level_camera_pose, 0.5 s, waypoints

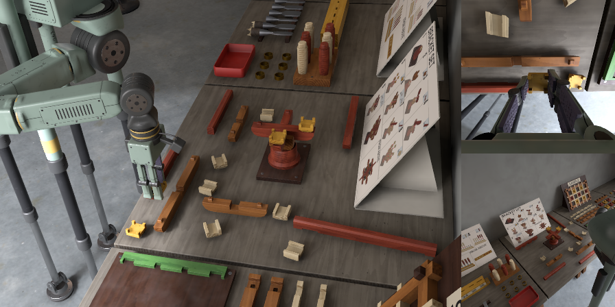R -243 868 1022, 0 100 0, -29 0 -96, 33. Base. Camera 939, -5 61 79, 100 8 0
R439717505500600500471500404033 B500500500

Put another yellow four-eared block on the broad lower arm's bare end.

R470697525500600500472500404000
